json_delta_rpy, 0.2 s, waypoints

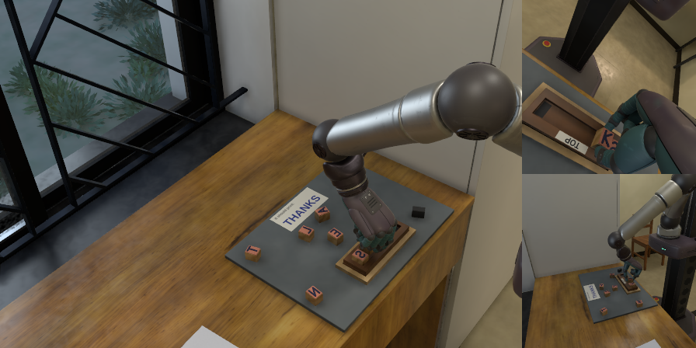R 414 156 63, 16 -1 -99, -98 7 -16, 12, tips 15 27 124, 15 64 125, 7 45 64, -10 42 57, -22 42 51. Camera -25 982 1040, 49 -58 -65, -79 -61 -6

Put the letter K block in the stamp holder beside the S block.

{"arm": {"position": {"x": -2.1, "y": 2.7, "z": -4.1}, "rotation": {"roll": 0.1, "pitch": -0.2, "yaw": -0.8}, "grip": 0.00, "thumb": {"thumb_x": 1.0, "thumb_y": 10.9, "thumb_z": -3.1}, "index": {"index_x": 2.0, "index_y": -10.0, "index_z": -3.0}, "middle": {"middle_x": 0.0, "middle_y": 0.0, "middle_z": -0.1}, "ring": {"ring_x": -0.2, "ring_y": 0.2, "ring_z": -0.2}, "little": {"little_x": 0.4, "little_y": 0.1, "little_z": -0.1}}}
